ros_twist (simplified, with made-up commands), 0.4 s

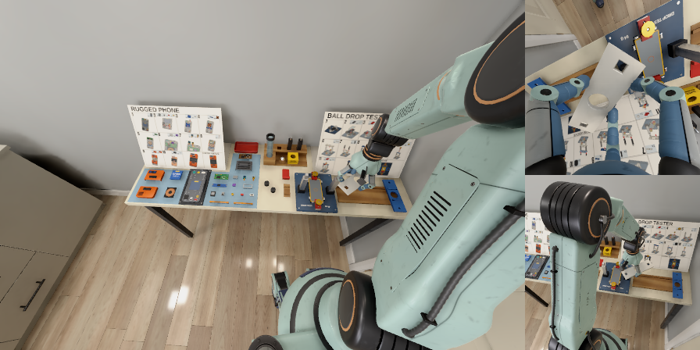R 358 -183 168, 1 -1 -100, 90 44 0, 62, tips 0 -44 146, 30 19 146, -31 19 146. Base. Camera 41 202 744, 54 -6 -84, -11 -99 0

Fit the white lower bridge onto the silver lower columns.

twist: {linear: {x: 0.104, y: 0.233, z: 0.032}, angular: {x: 0.01, y: 0.00, z: -1.21}}
gripper: {position: 0.047}
thumb: {thumb_x: 0.000, thumb_y: 0.000, thumb_z: 0.000}
index: {index_x: 0.000, index_y: 0.000, index_z: 0.000}
middle: {middle_x: 0.000, middle_y: 0.000, middle_z: 0.000}
cmd_vel: {linear: {x: 0.000, y: 0.000}, angular: {z: 0.000}}
